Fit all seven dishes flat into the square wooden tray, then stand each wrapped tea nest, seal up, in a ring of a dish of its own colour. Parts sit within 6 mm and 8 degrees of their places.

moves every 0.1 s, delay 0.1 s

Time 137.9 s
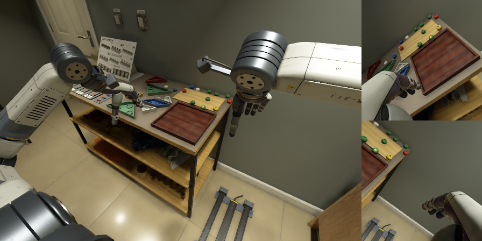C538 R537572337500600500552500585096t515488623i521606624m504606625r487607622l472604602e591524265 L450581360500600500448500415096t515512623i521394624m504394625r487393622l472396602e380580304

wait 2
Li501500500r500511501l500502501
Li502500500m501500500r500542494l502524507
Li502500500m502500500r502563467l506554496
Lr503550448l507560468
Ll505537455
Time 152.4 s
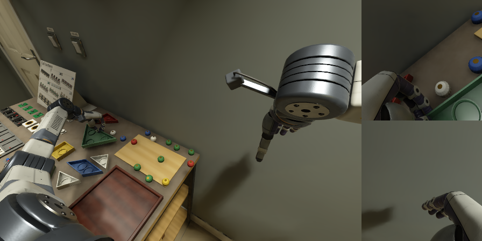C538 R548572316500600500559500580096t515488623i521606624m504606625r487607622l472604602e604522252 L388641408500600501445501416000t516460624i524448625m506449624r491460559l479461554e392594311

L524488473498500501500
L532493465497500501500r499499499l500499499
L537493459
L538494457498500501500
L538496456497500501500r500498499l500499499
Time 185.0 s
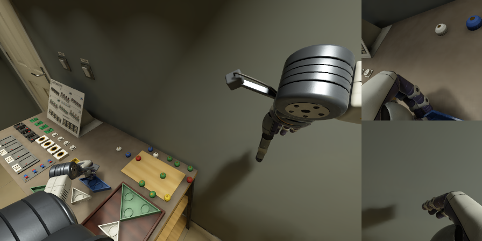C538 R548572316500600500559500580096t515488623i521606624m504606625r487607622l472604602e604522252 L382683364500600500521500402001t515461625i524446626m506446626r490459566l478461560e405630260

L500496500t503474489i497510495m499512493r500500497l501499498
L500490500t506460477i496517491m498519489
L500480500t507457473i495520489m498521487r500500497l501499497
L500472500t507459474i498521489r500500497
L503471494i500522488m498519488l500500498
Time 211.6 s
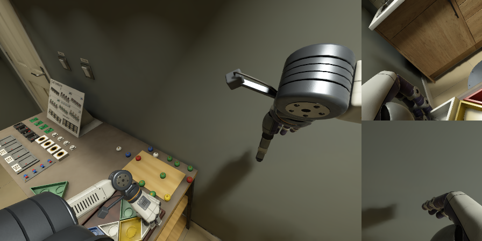C538 R548572316500600500559500580096t515488623i521606624m504606625r487607622l472604602e604522252 L466676308509600495414510550000t514459623i524448625m505447625r490457556l480462554e388616268

L502507500
L501504500
hold
hold
hold
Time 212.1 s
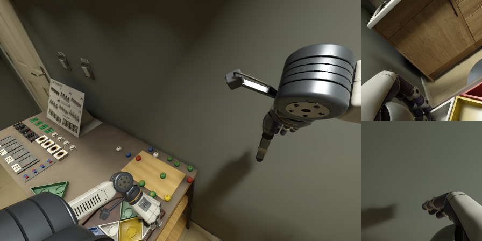C538 R548572316500600500559500580096t515488623i521606624m504606625r487607622l472604602e604522252 L467679308509600496414510550000t514459623i524448625m505447625r490457556l480462554e389617268

L501500500t503478491i497511495m500511495l500500501
Lt501500500i500501500m500501500l500500501
L500499500t500502500i500498500m500498500l501500500
L500496500t500503500i500496500m499496500l501500500
L500488500t500506500i501491500m499493500r500501502l500500501
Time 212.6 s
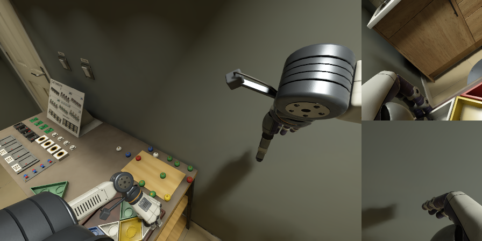C538 R548572316500600500559500580096t515488623i521606624m504606625r487607622l472604602e604522252 L467679308509600496414510550001t514462624i524447626m506446626r490457556l479462554e389617268

L498481500500499500500t501507500i500492500m500494500r500503503l500500503
L486483502500495500500t501504500i500495500r500502506
L472489505500491500500r500501504e486486481
L458492508500486501500l500500501e484482471
L449492509500482501500r500500502l500500501e484480466
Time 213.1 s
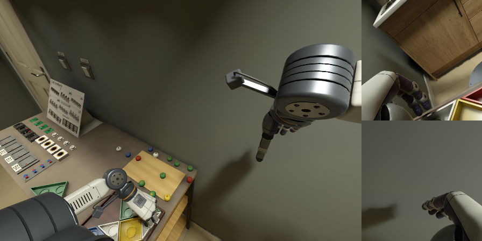C538 R548572316500600500559500580096t515488623i521606624m504606625r487607622l472604602e604522252 L461673309509600496411510545015t515468624i524438625m506439625r490460561l479462557e385613265

L443493510501481502500e486480464
L442495510501481502500r500500502l501499501
L443496511500481502500m501500500r500500502
L444497511500480502500r500500502l500499501
L443498511500480502500r500500502
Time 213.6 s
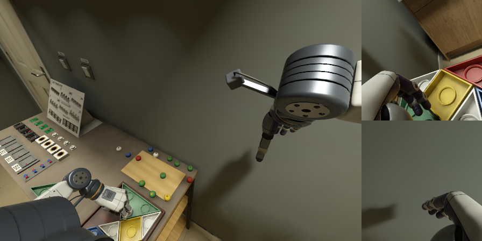C538 R548572316500600500559500580096t515488623i521606624m504606625r487607622l472604602e604522252 L434669314508600500401508514015t515468624i524438625m506439625r490460564l479462558e379604249

L443499510500481502500e506501480
L442500510500481502500l500500501e510508485
L443501510500481501500
L443501510499480502500
L444501511499481502500
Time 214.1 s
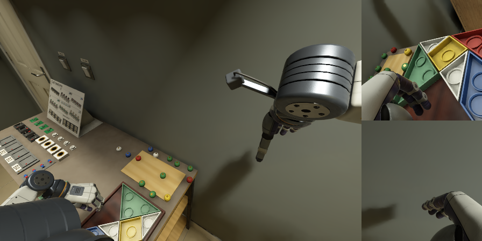C538 R548572316500600500559500580096t515488623i521606624m504606625r487607622l472604602e604522252 L405669320506600502402506480015t515468624i524438625m507439625r490460566l478461560e381605239

L444501511499481502500
L444501511500481502500
L444502511500480502500
L443503511499480502500
L443505511499481502500
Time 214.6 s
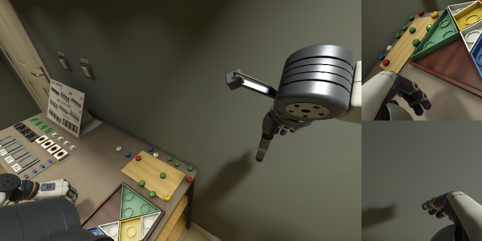C538 R548572316500600500559500580096t515488623i521606624m504606625r487607622l472604602e604522252 L377669325503600502415503448015t515468624i524438625m507439625r490460566l478461560e381604242

L443507511499481502500
L444510511499481501500
L445511511499481501500
L453511510499484502500
L464510508499488502500
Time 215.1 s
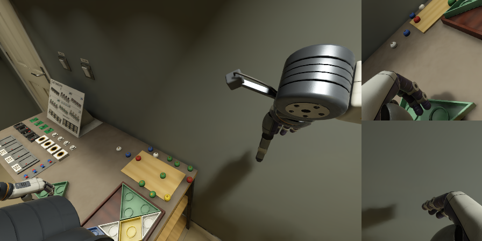C538 R548572316500600500559500580096t515488623i521606624m504606625r487607622l472604602e604522252 L348673331502600501436502423015t515468624i524438625m507439625r490460566l478461560e378604254

L480507504500493502500
hold
L500500500500500501500
hold
hold
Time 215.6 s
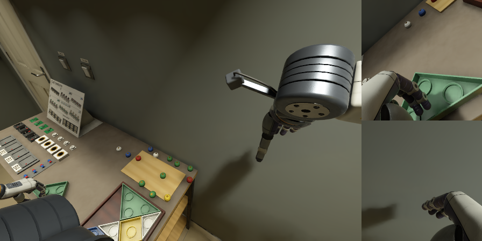C538 R548572316500600500559500580096t515488623i521606624m504606625r487607622l472604602e604522252 L339676333500600500446500416015t515468624i524438625m507439625r490460566l478461560e378604261

L500506501
L500512501
L500516501
L500516500
L500511500
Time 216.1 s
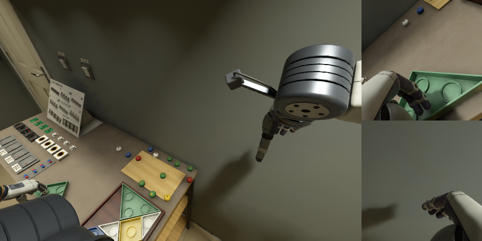C538 R548572316500600500559500580096t515488623i521606624m504606625r487607622l472604602e604522252 L339680333500600500446500416015t515468624i524438625m507439625r490460566l478461560e379605264

hold
hold
hold
Lt500496500i500505500m500505500
hold
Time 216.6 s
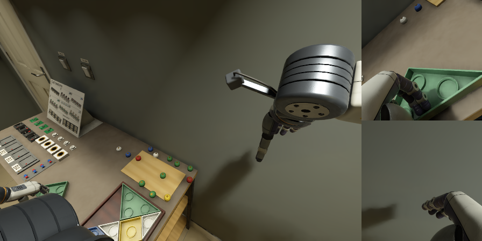C538 R548572316500600500559500580096t515488623i521606624m504606625r487607622l472604602e604522252 L339683333500600500446500416015t515468624i524438625m507439625r490460566l478461560e379606266

Li500505500m500505500
Lt500497500i500505500m500505500
Lt500497501i500505500m500501500
Lt500497501i500506500
Lt500496500i500501500
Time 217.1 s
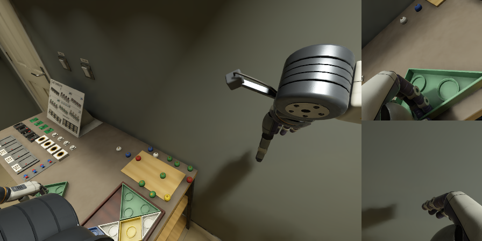C538 R548572316500600500559500580096t515488623i521606624m504606625r487607622l472604602e604522252 L339682333500600500446500416003t515463625i524446626m507445626r490460566l478461560e379606266

Lt500498499i499503499m499502499
Lt501482493i497511496m499509496r500500499l501500498
Lt504467483i495519491m498517491r500500497
Lt506458474i493524487m498520488l501500497
Lr500500497
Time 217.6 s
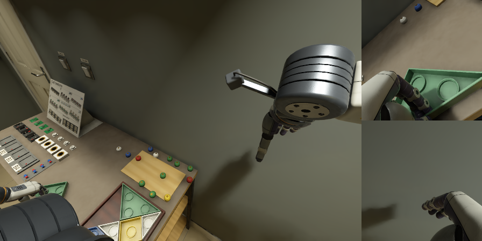C538 R548572316500600500559500580096t515488623i521606624m504606625r487607622l472604602e604522252 L339683333500600500446500416000t515460624i523448626m508447624r490460564l479461558e379606266

Lr500500497l501500497
Lr500500497
L500496500503500499500i493523488r500500497l500499498
L499489499508500495500r500500497l500500498
L498480498513500492500
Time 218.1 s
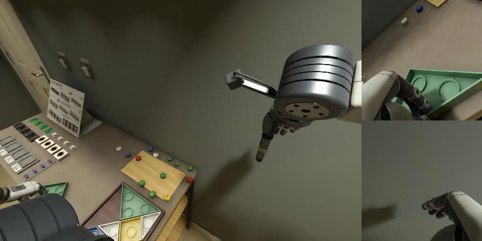C538 R548572316500600500559500580096t515488623i521606624m504606625r487607622l472604602e604522252 L339682333501600503446503416000t515459624i524448626m507447624r490460560l479461554e379606265

L498470497517500489500m497520488r500499498l500499498
L506469497515505490500
L519476497509513493500t507461476m497522486e498497493
L534485498503522497500m497523485r499499499l500499499e497497494
L546490498501530498500
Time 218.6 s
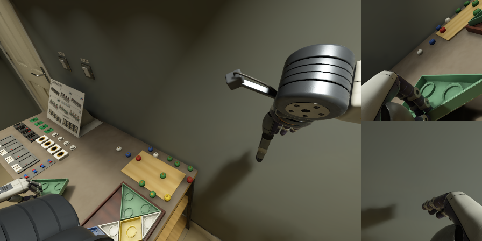C538 R548572316500600500559500580096t515488623i521606624m504606625r487607622l472604602e604522252 L343669333518596522439528426000t515458623i525447626m507446626r490459557l479460552e379606262

L553493498501535498500
L556495498501537498500r500499499l500499499
L556497498501537497500
L556499498500537497500
L556500498500537497500
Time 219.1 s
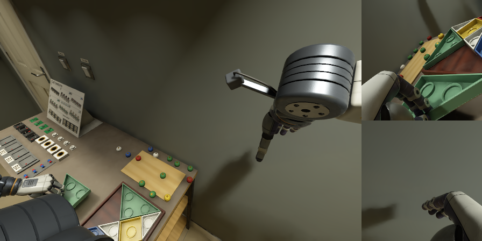C538 R548572316500600500559500580096t515488623i521606624m504606625r487607622l472604602e604522252 L370667331530595509409531474000t515458623i525447626m506446626r490458556l478458551e380606263

L557500499500537497500e499497518
L557501499499537497500e494488522
L557503499499537498500e491481529
L551505498499533498500e495485531
L542505498499527498500e500491529
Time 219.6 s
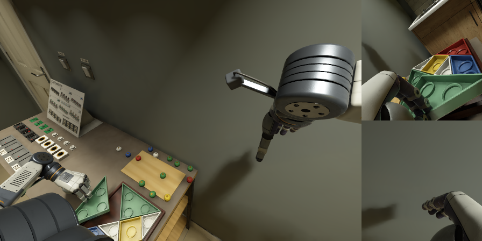C538 R548572316500600500559500580096t515488623i521606624m504606625r487607622l472604602e604522252 L399668329531594488412534533000t515458623i525447626m506446626r490458556l478458551e379603272

L529504499499518498500e503496520
L513501500e502498511
L503500500500502499500e500499504
Lt507462477m498524484r500499500
hold
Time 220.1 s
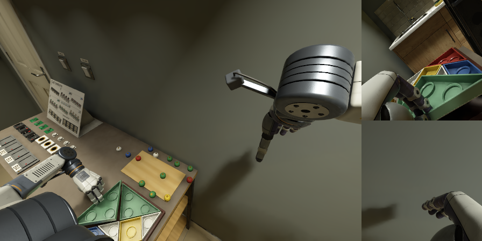C538 R548572316500600500559500580096t515488623i521606624m504606625r487607622l472604602e604522252 L408669328530593481421535551000t515458623i525447626m506446626r490458556l478458551e379601280

L500499500l502503503
hold
Ll502503503
hold
hold
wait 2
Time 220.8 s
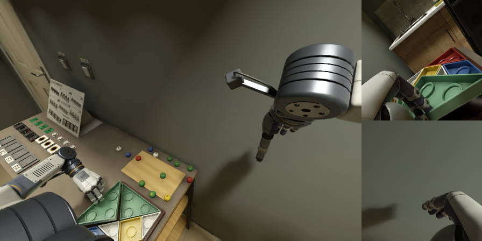C538 R548572316500600500559500580096t515488623i521606624m504606625r487607622l472604602e604522252 L408669328530593481421535551000t515458623i525447626m506446626r490457556l480462554e379600280

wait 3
L498505502500497499500
L496510503501495499500
L496510502
L498506501
L500504500
L501505500
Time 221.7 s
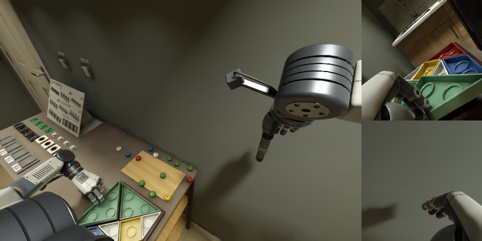C538 R548572316500600500559500580096t515488623i521606624m504606625r487607622l472604602e604522252 L407673329531593483419536547000t515458623i525447626m506446626r490457556l480462554e380602281

L503506498
L504506497
L503508497
L501509499
L500509500
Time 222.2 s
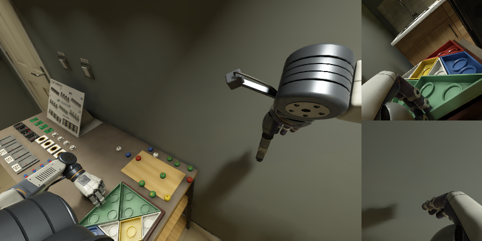C538 R548572316500600500559500580096t515488623i521606624m504606625r487607622l472604602e604522252 L408676328531593483419536547000t515458623i525447626m506446626r490457556l480462554e381604280

L499506501
hold
L499501500
hold
hold
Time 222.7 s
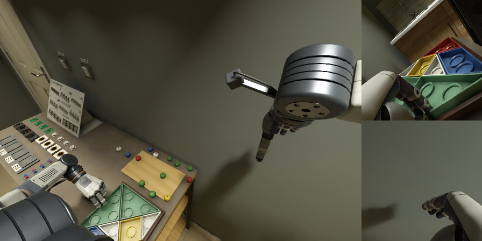C538 R548572316500600500559500580096t515488623i521606624m504606625r487607622l472604602e604522252 L408679328531593483419536547000t515458623i525447626m506446626r490457556l480462554e382606282

hold
L499501500500499499500
L498501499501498498500
L498501499501498498500
hold
hold
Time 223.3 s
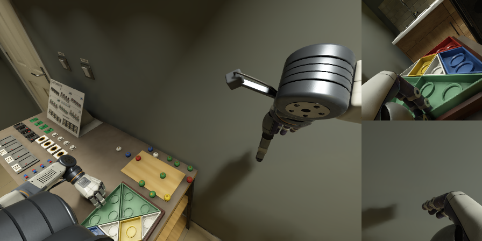C538 R548572316500600500559500580096t515488623i521606624m504606625r487607622l472604602e604522252 L408679328533593485419536546000t514458623i525447626m506446626r490457556l480462554e382606281

L500502500t503479491i496512495m499513493l500500501
Lt500501500i500501500m500501500l500500501
L500501500t500502500i500498500m500498500l501500500
L500498500t500504500i500496499m500497499l501500500
L499490500t500509501i500488500m500494499r500501502l500500501
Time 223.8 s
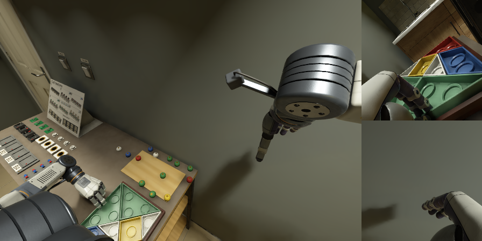C538 R548572316500600500559500580096t515488623i521606624m504606625r487607622l472604602e604522252 L408679328533593485419537546000t514459623i525445627m506443627r490457556l479462554e382606281

L499481500t501511501i500491499m500494499r500500504l500500503
L500474500t501506501i500496500m500497500r500501504
L501473500i499502499
L501482500r500503504l500500501
L500492500r500502505l500500501
